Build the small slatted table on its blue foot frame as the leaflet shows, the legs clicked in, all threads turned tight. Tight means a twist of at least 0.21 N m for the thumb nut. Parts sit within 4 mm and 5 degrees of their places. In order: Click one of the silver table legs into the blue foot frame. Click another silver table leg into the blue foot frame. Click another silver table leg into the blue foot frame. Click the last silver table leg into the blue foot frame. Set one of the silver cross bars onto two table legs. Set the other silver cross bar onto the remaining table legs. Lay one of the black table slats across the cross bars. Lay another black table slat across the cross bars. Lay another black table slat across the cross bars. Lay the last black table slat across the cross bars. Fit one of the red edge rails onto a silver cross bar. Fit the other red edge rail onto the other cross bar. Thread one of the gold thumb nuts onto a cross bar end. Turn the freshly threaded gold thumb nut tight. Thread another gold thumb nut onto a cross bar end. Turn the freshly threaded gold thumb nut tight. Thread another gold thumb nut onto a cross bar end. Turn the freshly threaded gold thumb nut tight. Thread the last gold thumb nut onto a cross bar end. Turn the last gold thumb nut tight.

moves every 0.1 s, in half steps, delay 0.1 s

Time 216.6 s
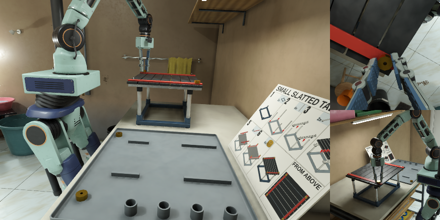C517 R468532578501600501413501451026e428419512

R500504500498608500500
R500504500498600499500
R500504500498564500500
hold
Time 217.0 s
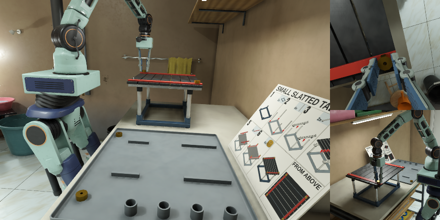C517 R468532578500600500401500517026e425419515

hold
R500502500500500500500
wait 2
R500504500500498500510
R500504500500498500509
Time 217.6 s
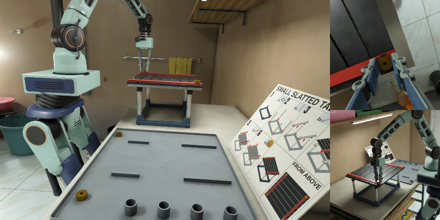C517 R468532578500600500402500518026e425419515

hold
R500500500
R500498500500492500500
R500500500500456500500
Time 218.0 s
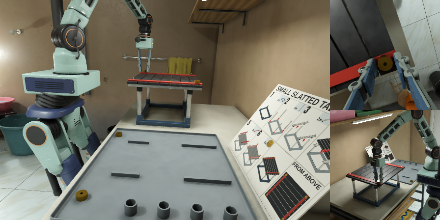C517 R468532578500600500401500515035e425419515

R500500500500416500500
R500500500500396500500
R500500500500392500500
R500500500500392502500
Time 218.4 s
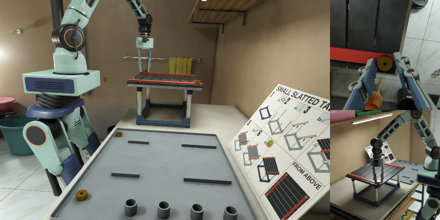C517 R468532578501600500410501456035e427419514

R500500500500394502500e525504484
R500500500500394500500
R500500500500392500500
R500500500500392502500
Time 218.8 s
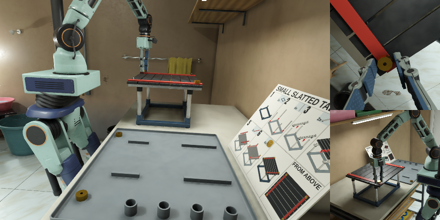C517 R468532578501600500479500402035e432420510

R502500500500392502500
R500500500500394500500
R498500500500394500500
R500500500500392500500
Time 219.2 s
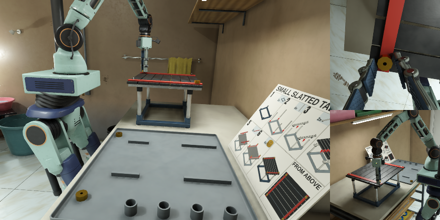C517 R468532578501600500555499417035e437421507

R502500500500392502500e531512482
R500500500500392502500
R500500500500392500500
R500500500500394500500
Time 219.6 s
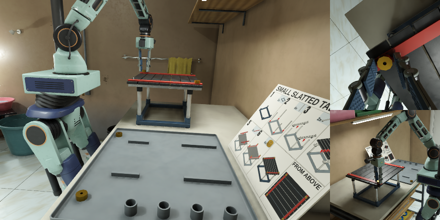C517 R468532578501600500599499483035e443424503

R500502498500392500500
R500500500500394500500
R498500500500392502500e537522483
R500500500500392502500
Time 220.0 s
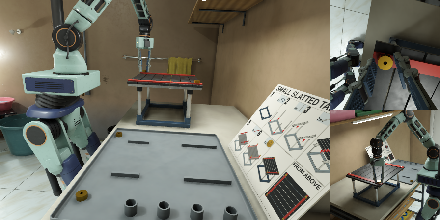C517 R468532578501600500580500560035e449427500

R502502500500394500500
R500500500500394500500
R498500500500392500500e539530482
R500500500500394502500
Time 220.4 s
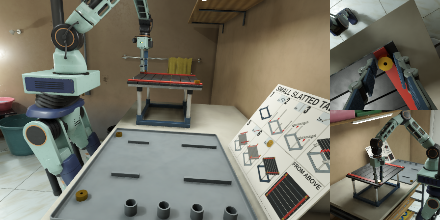C517 R468532578501600499522500598035e455431497

R500500500500394502500
R500500500500392500500
R500502500500400500500
R500502500500438500500
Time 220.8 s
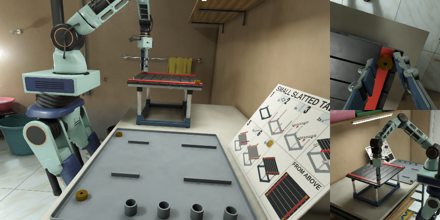C517 R468532578501600499438501579035e464440494

hold
hold
R500500500500500500483
hold
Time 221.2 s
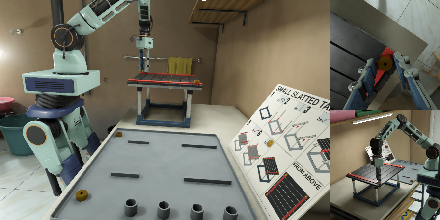C517 R468532578501600499431501572035e465440494

hold
hold
hold
hold
R500500500500546500500
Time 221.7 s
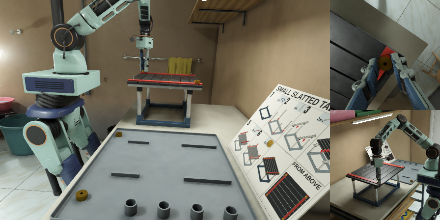C517 R468532578501600499431501572026e465440494

R500500500500592500500e477474506
R500500500500608500500
R500500500500608500500
R500500500500610498500
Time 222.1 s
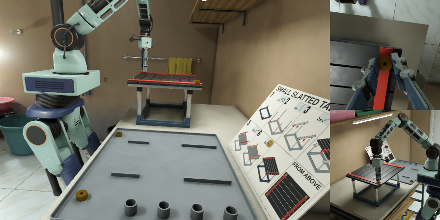C517 R468532578500600500487500599026e459434496

R500500500500608498500
R500500498498608499500
R500500498498610500500e469480516
R500500498498608500500
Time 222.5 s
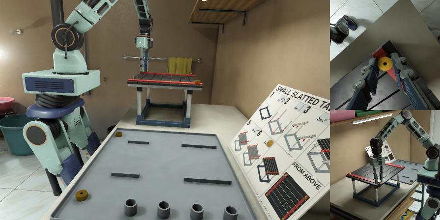C517 R468532578500600500564500577026e451428499

R500502498498608499500
R500502500498610499500
R500502500498608500500
R500502498500610500500
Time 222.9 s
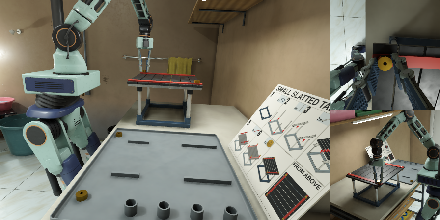C517 R468532578501600500600499506026e444424503

R500502498500608498500e477490514
R500502500498608499500
R500502500498608500500
R500502498500608500500
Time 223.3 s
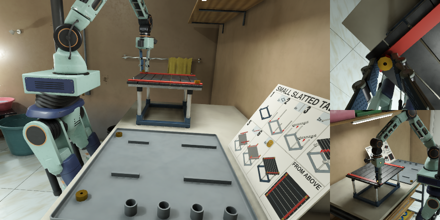C517 R468532578500600500573499431026e438422506

R500502498500610498500
R500502500498608499500
R500502500498608499500
R500502500500610498500
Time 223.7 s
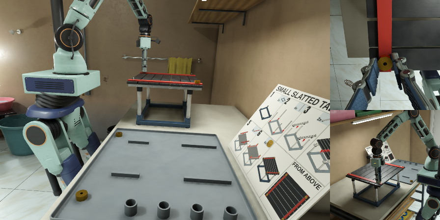C517 R468532578500600500499500400026e433420510

R500502500500608498500
R500502500500608500500
R500502500498608500500
R500502500498608500500e488498511
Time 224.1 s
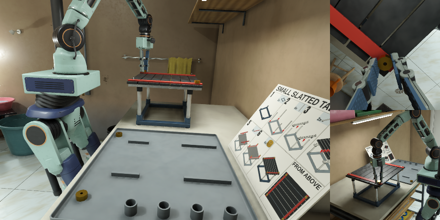C517 R468532578500600500427500432026e428419513

R500502500498610499500
R500500500500608498500
R500500500500602500510
R500500500500564500509
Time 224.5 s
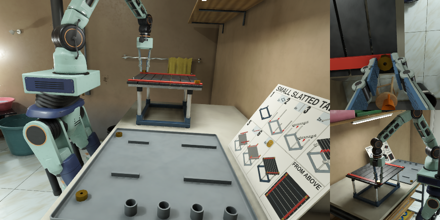C517 R468532578501600500400501497026e426419514

hold
hold
hold
hold
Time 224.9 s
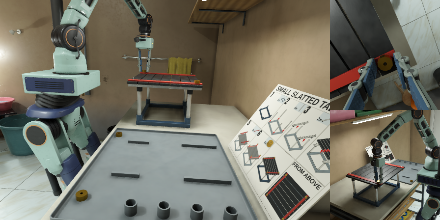C517 R468532578500600500403500525035e425419515

R500500500500454500500
R500500500500408500500
R502502500500392500500
R500502500500390500500
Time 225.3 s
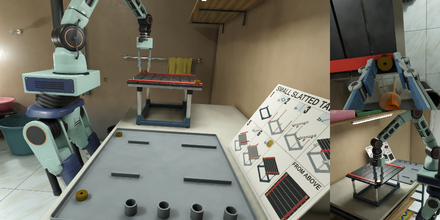C517 R468532578501600500404501472035e427419514

R500500500500390502500
R500498500500390502500
R500500500500388500500
R500500500500390500500e525506484
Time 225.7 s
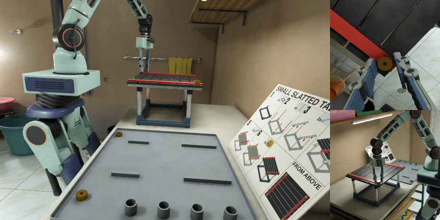C517 R468532578501600500448500415035e430419512

R500500500500392502500
R502500500500390502500
R500500500500388500500
R498500500500390500500
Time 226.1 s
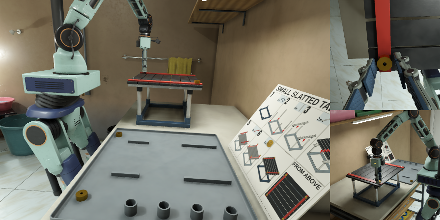C517 R468532578501600500537499407035e436421508

R500500500500390502500
R502500500500392502500
R500500500500390500500
R498502500500390500500e533516484
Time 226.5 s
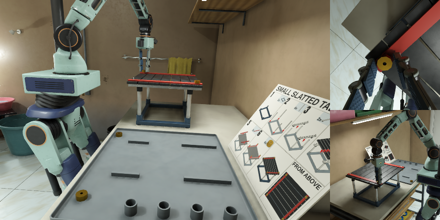C517 R468532578501600500589499454035e440422505

R500502500500390500500
R502500500500388502500
R500500500500390502500
R500500502500390500500
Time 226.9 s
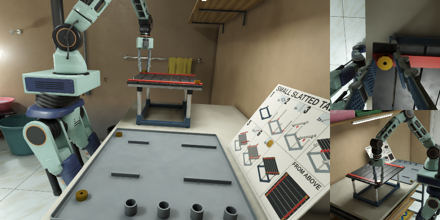C517 R468532578500600500590500545035e448427501

R500500500500390500500
R500500500500390500500
R500500500500388502500e539530482
R498500500500388502500
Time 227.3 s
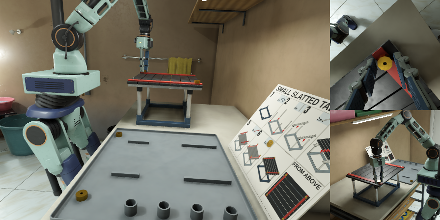C517 R468532578501600500527500596035e455432497

R500502500500390500500
R500502500500390500500
R500500500500390502500e537538485
R500500500500398502500
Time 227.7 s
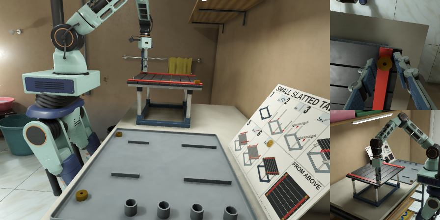C517 R468532578500600499448501585035e463439494

R500500500500436500500
R500500500500476500500
hold
R500500500500502500483
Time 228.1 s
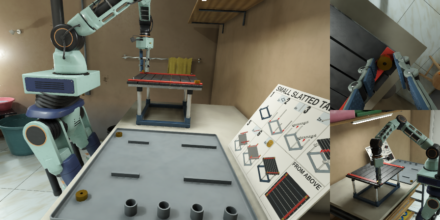C517 R468532578500600499425501566035e465442493

hold
hold
hold
hold
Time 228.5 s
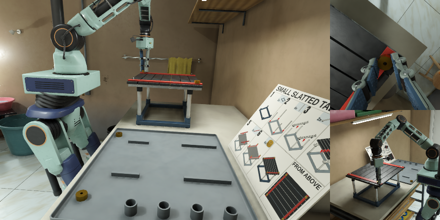C517 R468532578501600499426501567026e465441493

hold
R500500500500546500500
R500500500500590500490
R500500500500608498500e471468509
R500500500500608498500
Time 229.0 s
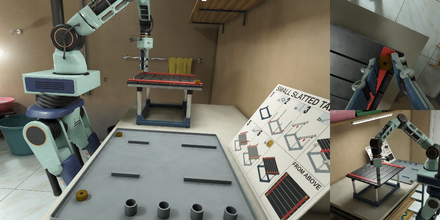C517 R468532578500600500452501588026e462438494

R500502500500608498500
R500502500500610498500
R500502500498610499500
R500502500498610500500
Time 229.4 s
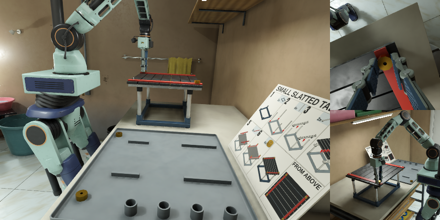C517 R468532578501600500531500595026e455431497

R500502500500608500500
R500502498500610498500e471482515
R500502498498608499500
R500502500498608500500
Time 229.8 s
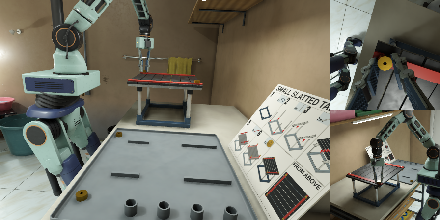C517 R468532578501600500594499533026e446425501

R500502500498608500500
R500502500498610500500
R500502500500610500500
R500502500500608498500
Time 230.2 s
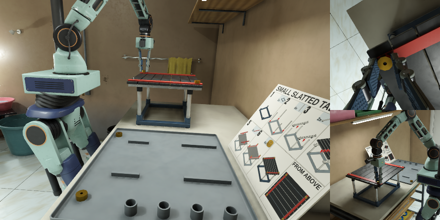C517 R468532578500600500589500454026e440422505

R500502500498610499500
R500502500498608499500
R500502498500608498500
R500502498500608498500e482494511
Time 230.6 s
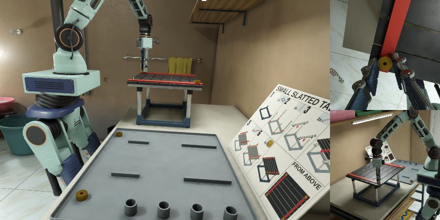C517 R468532578500600500527500404026e434421509

R500502500498610499500
R500502500498608500500
R500502500500608500500
R500502498500610498500
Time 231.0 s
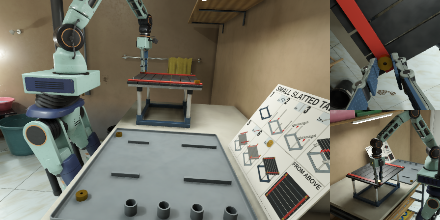C517 R468532578500600500448500414026e430420511

R500502500498608499500
R500502500498610500500
R500502500500608500500
R500502500500602500510
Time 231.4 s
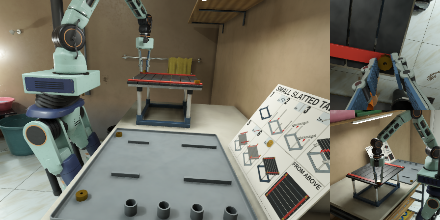C517 R468532578501600500405500469026e427419514

R500502500498564500509
hold
hold
R500498500500500500500
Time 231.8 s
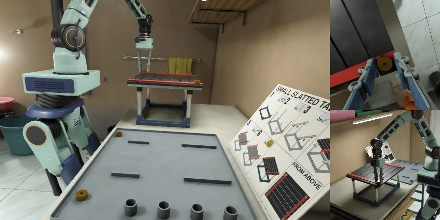C517 R468533578500600500402500518035e425419516

hold
hold
hold
R500500500500454500500
R500500500500410500500
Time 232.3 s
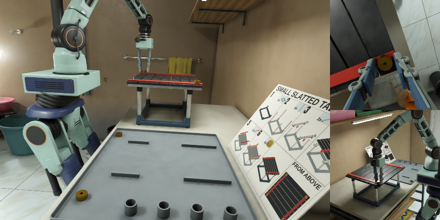C517 R468532578500600499400500505035e425419515

R502502500500394500500e523502484
R500500500500392500500
R500500500500392502500
R500500500500392502500
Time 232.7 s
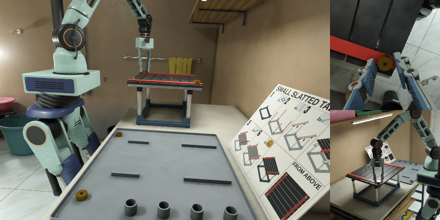C517 R468532578501600499421500439035e429419513

R502500500500392502500
R500500500500392502500
R500500500500394502500
R500500500500392500500
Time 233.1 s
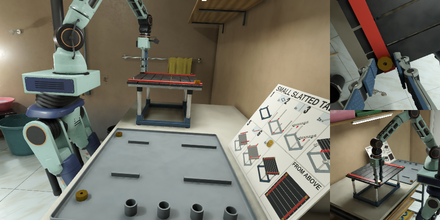C517 R468532578500600500500500400035e434420509

R500500500500392500500
R498500500500392502500
R500502500500392502500
R502500500500392500500e530512480
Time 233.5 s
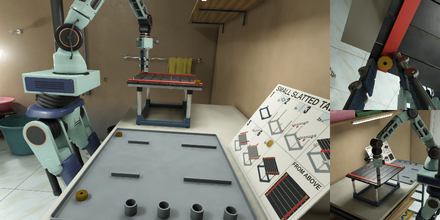C517 R468532578500600500566499424035e437421507

R500500500500392500500
R500500500500400502500
R500500500500436502500
hold
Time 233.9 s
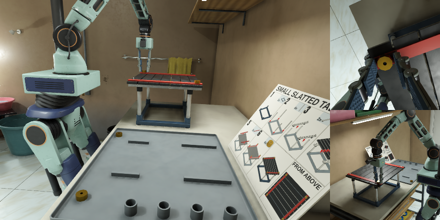C517 R468532578500600500599499490035e443424504

R498500500
R498500500500500500483
hold
hold
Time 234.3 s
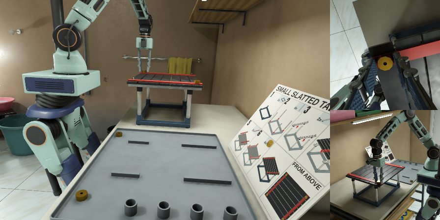C517 R468532578500600500600500494031e444424503

R500500500500502500500
hold
hold
R500500500500546500500
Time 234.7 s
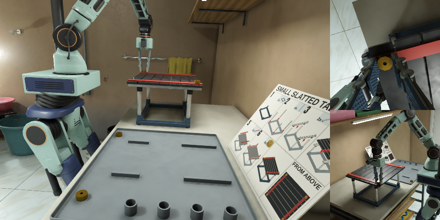C517 R468532578500600500600500493026e444424503

R500500500500592500500
R500500500500608498500
R500500500500610498500
R500500500500612498500
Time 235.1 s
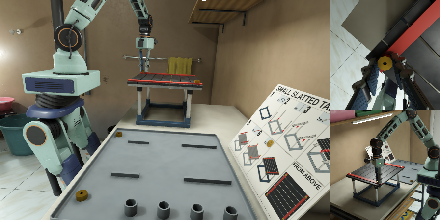C517 R468532578500600500568500427026e438422506

R500500500498612499500
R500500500498610499500
R500502500500608498500
R500502498500608498500e484496510
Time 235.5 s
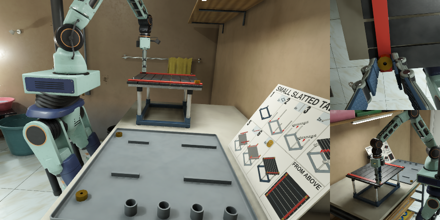C517 R468533578500600500493500400026e433420510

R502502500498612499500
R502500500498610500500
R500500500500610500500
R500500500500610498500
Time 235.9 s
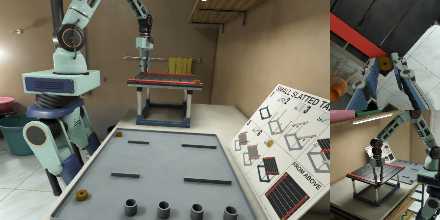C517 R468533578500600500421500438026e429419512

R500500500498604499500
R500500500500566498500
R500500500500524500500
hold
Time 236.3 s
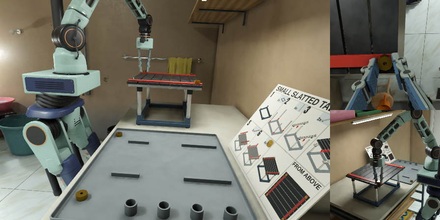C517 R468533578501600500402501483027e426419514

hold
R500500498500502500510
R500500500500502500508
R500500500
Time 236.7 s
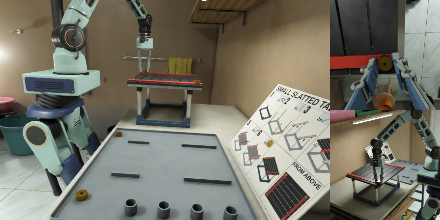C517 R468533578501600500401501483035e426419514

hold
hold
hold
R502482500
R504466491500498500500
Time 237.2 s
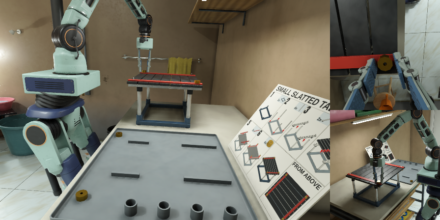C517 R468531578501600500401500484035e426419514

R513472460500492500500
R524490424500484500500
R536500396500480500500
R540502385500478502500
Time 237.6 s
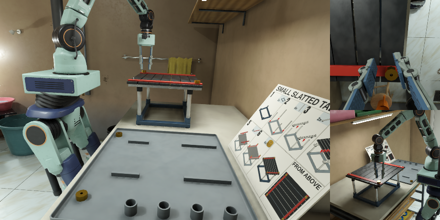C517 R473528563501600500404501474035e423415505

R541504381500476502500
R543504382500476500500
R547504381498476500500
R547504381498476500500
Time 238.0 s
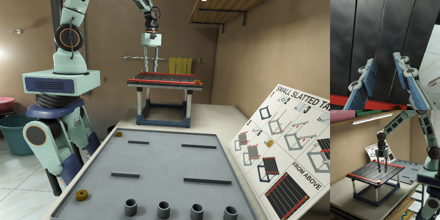C517 R482529537500600500410500457035e421412495

R547504383500476500500
R548504385500476500500
R547504383498476499500
R545506382498476499500
